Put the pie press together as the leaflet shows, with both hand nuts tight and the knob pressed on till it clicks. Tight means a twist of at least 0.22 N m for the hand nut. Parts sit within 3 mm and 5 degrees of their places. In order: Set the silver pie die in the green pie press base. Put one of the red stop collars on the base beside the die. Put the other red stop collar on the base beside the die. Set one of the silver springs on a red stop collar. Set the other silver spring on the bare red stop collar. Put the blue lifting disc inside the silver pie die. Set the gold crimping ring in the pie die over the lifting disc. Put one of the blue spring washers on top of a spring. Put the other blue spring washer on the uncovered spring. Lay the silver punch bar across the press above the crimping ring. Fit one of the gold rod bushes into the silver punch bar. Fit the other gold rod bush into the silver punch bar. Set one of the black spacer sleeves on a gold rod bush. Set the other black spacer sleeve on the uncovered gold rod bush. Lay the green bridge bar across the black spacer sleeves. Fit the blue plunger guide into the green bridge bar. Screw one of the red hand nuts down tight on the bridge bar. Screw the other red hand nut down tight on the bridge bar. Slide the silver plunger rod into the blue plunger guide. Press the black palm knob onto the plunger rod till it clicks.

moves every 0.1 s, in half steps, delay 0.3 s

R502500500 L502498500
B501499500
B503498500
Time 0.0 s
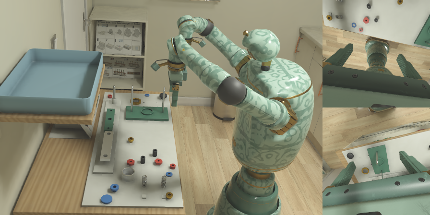C529 R536666645500600500502500400110e568631707 L522664565501600500497500600110e565623508

B506496500
B510494500
B513492501
B515491501
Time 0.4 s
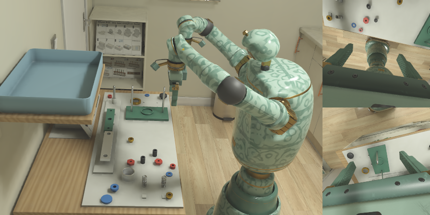C529 R536666645500600500502500400110e568631707 L521664566501600500497500600110e564623509

R500498500 L500500500 B518489500
B520488500
B522486501
B524485501
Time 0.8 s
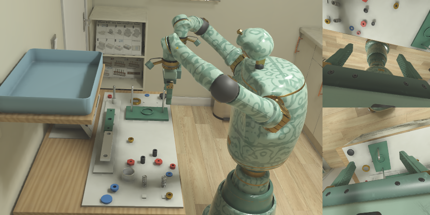C529 R530666648500600500503500400110e563631710 L516664569501600500497500600110e559623511

B525484501
B525485500
B526484501
B525484501
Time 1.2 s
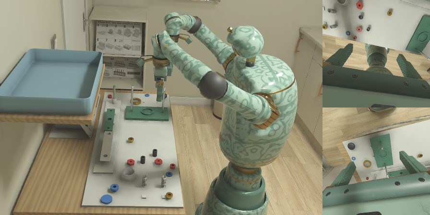C529 R520666654500600500503500400110e553631715 L506664574501600500497500600110e550623517

B525485501
B523486500
B522486500
B520487501
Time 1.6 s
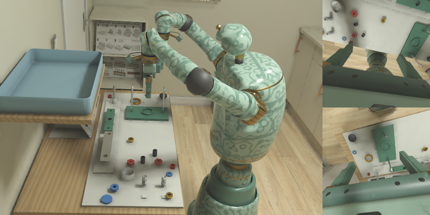C529 R509666660500600500503500400110e542631721 L495664580501600500496500600110e540623523

B518489501
B516491500
B513493500
B509494500
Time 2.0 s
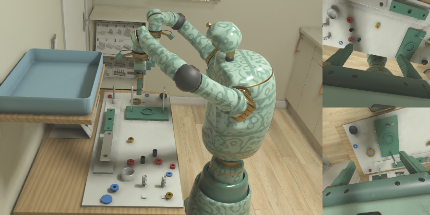C529 R500666665500600500503500400110e533631727 L486664585501600500496500600110e530623528

B506496500
hold
hold
hold
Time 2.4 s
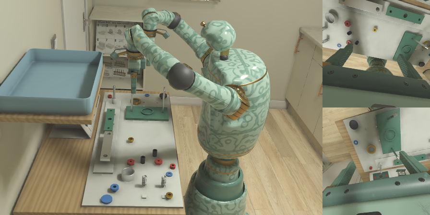C529 R495666668500600500503500400110e527631730 L481664588501600500496500600110e525623531

hold
hold
hold
hold
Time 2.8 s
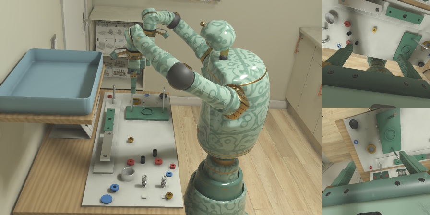C529 R495666668500600500503500400110e526631730 L481664588501600500496500600110e524623531

L502498500
R502488500e506486500 L504488500e508482502
R504472500e514464498 L504472500e518458506
R506454500500500502500e518448496 L506454500e522442510
R506446500e518442494 L506446500500500502500e518442512
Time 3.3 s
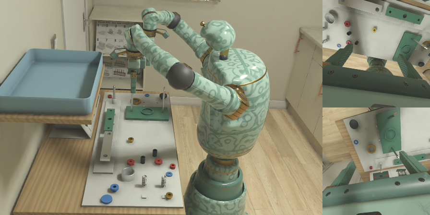C529 R495666668500600500503500400110e526631730 L481664588501600500496500600110e524623531

R502446500e516442492 L502446500e512450510
R498454500e512446492 L498454500500500500500e508456510
R496468500500500498500e508456496 L496468500e506462508
R498486500e504472498 L496486500e502476504
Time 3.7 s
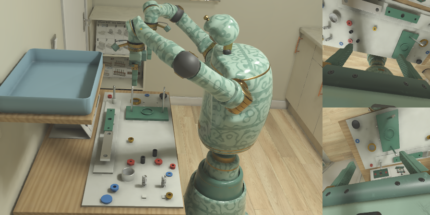C529 R496656668499600500503500400110e530622729 L482654588500600500496500600110e528613533

hold
hold
L500498500500500500500
hold
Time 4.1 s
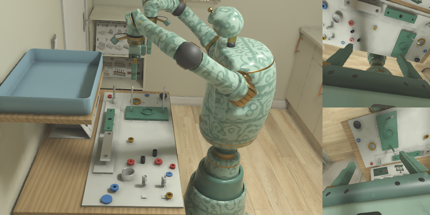C529 R495651668500600500503500400110e531612728 L481649588500600500496500600110e529605535

R502498500500500500460 L504498498500500500466
R496506502498506500460 L502506492500502500500
R490516504494516498460 L500516484500506500500
R478532508490532496471 L498534466500512500500
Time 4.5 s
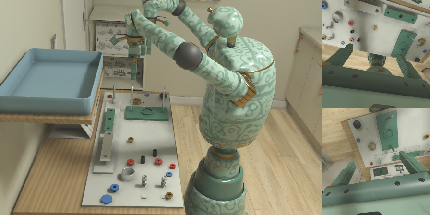C529 R495651668500600500503500400110e531612728 L481649588500600500496500600110e529605535

R468546512484546494500 L501552448500518500500
R458560514480558490500 L501566434500522500500
R454566516478564490500 L501572428500526500500
R452568518478568490500 L499576424500526500500
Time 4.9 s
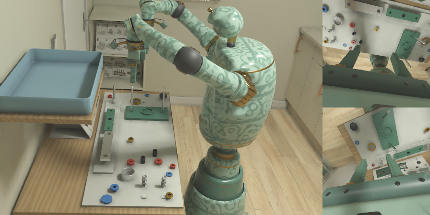C529 R491656669502600494487495401048e531616730 L481654583500600500502500600076e529608531

R450568517478568492500 L501576424500526500500
R450566517478568492500 L501576424500526500500
R448566517476568492500 L501576424500526500500
R448566517476568492500 L501576424498526500500
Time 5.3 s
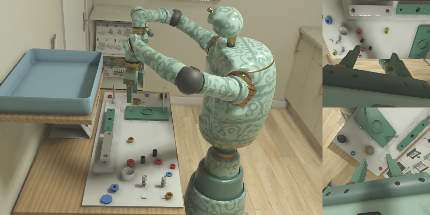C529 R481670672504597477443483419048e529629735 L481670568500600501520499598076e531620517

R448566517478566492500 L501576426498526500500
R446568519478568490500 L501578424500526500500
R444568519476568490500 L501578422500526500500
R444566519476568492500 L499576422500526500500
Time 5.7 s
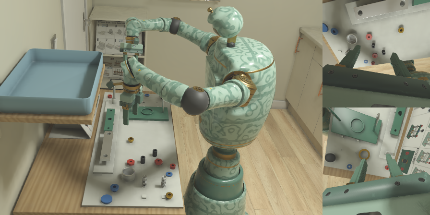C529 R470684676495592462411479459048e531641740 L481686552501600500539499592076e535633506

R446566521478568492500 L499574426500526500500
R444566523478568492500 L501570430498524500500
R444566523478568492500 L501564436498522500500
R448562519478564494500 L500546454500516500500
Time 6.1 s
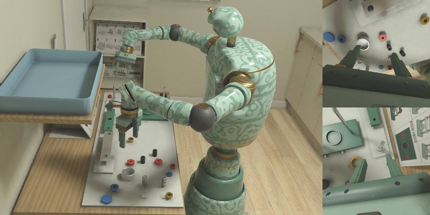C529 R459698680482586453402484509048e532651742 L481702536501600501556499583076e542644499

R454556520480558494500e498528494 L500528472500510502500
R466540516486542496500 L500512486
R478524510492526498500
R488512504496514500500 L502500500500500500500
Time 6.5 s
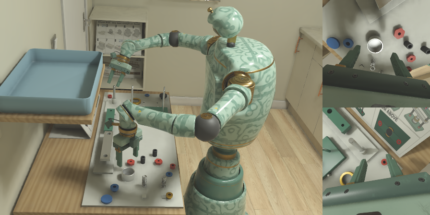C529 R447712685465581453416496555048e533660741 L481715524502600500567498574076e546651496

hold
L502498500
hold
hold
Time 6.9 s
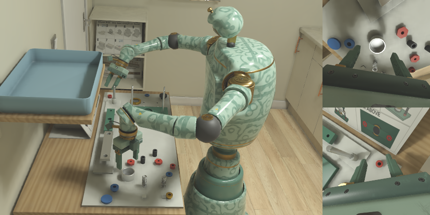C529 R443717687459579455427501568048e532663740 L481716523501600500568499573076e547652495

hold
hold
L500498502
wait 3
L502508500
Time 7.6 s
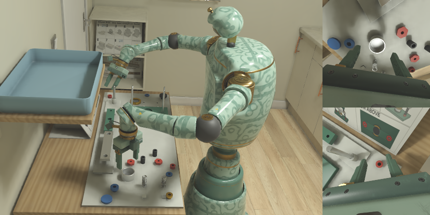C529 R443717687458579455427500568048e532663740 L481715523501600500568499574076e547652495

L504518500
L506536502500502500500
L506548502
L504550502
L502542502
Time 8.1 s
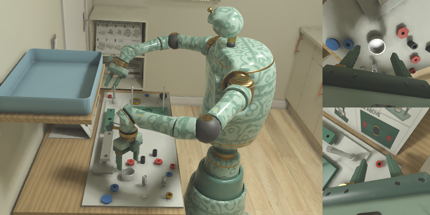C529 R443717687458579455427500568048e532663740 L481718524501600500568499574076e547653495

L502530500
L502518500
L502508500
hold
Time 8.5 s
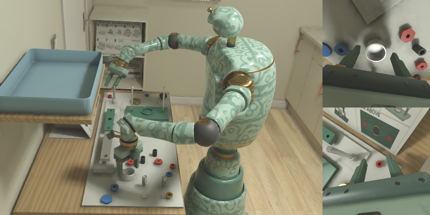C529 R443717687458579455427500568048e532663740 L482728524501600500569499573076e546657496

hold
L500500500500500500465
hold
hold
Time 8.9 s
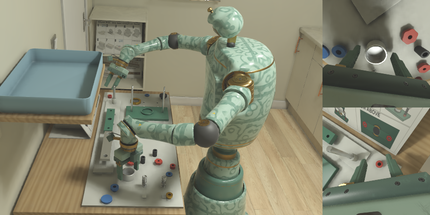C529 R443717687458579455427500568048e532663740 L482730524501600500568499573076e546658496

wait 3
L502486500
L502472504
L504456520
L508452542
